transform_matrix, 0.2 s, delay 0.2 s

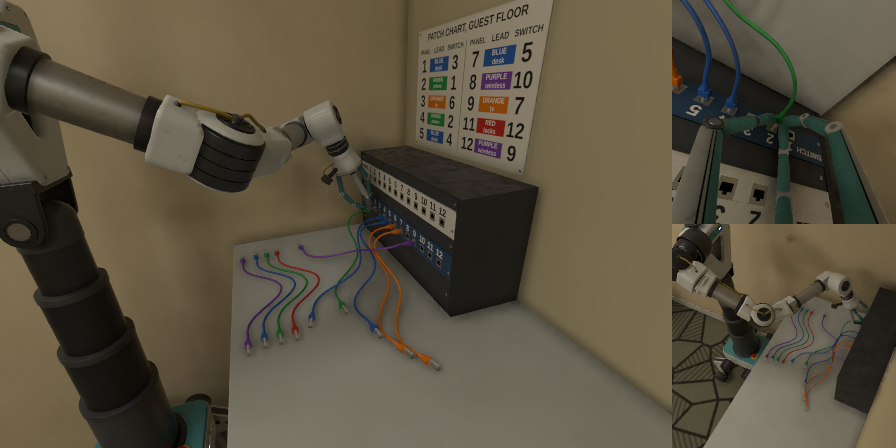R 707 158 925, 42 16 -89, -5 99 15, 6, tips 0 -21 199, 6 1 200, -2 0 199. Base. Camera 395 -685 1262, 22 89 -40, 96 -27 -6
matrix: -0.906 -0.055 0.420 0.707 0.014 0.987 0.158 0.158 -0.423 0.149 -0.894 0.925; gripper: 0.006; thumb: 0.000 -0.021 0.199; index: 0.006 0.001 0.200; middle: -0.002 0.000 0.199
base: 0.000 0.000 0.000

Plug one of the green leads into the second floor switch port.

matrix: -0.893 -0.037 0.449 0.711 0.031 0.989 0.145 0.158 -0.449 0.143 -0.882 0.927; gripper: 0.016; thumb: 0.000 -0.007 0.195; index: -0.016 -0.009 0.190; middle: 0.015 -0.009 0.191
